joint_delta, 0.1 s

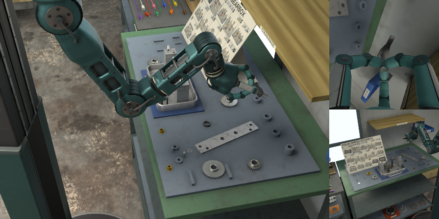R joints -15 20 111 5 -112 8, 588 142 1085, 82 21 -53, 54 1 84, 7, tips 0 -13 136, 9 5 135, -11 6 136. Torso joints 797. Base. Camera 385 -923 1941, -5 75 -66, 100 6 -1

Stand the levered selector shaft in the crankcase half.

R446474535403499405493t500512491i488493491m515488484 B500500500
